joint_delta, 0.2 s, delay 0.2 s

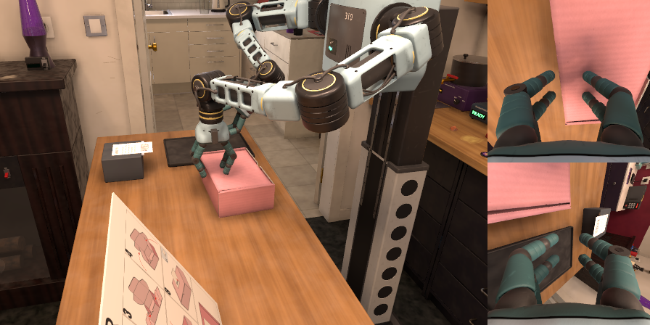R joints 85 39 -121 133 15 -81 110, 429 -116 128, 74 3 -67, 67 2 74, 29, tips 19 -22 131, 19 23 131, -19 24 131, -19 -23 131. L joints 66 24 -81 85 70 -87 60, 473 63 87, -2 0 -100, -100 0 2, 39, tips 18 27 131, 19 -28 132, -19 -29 133, -19 30 131. Torso joints 814. Base. Camera 624 973 570, -22 -86 -45, -97 24 1

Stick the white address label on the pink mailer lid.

R492473487341411583524497t500501500i500499500m500498500r500502500 L520618560591560492457496t500497500i500502500m500504499r500495500 B500500500
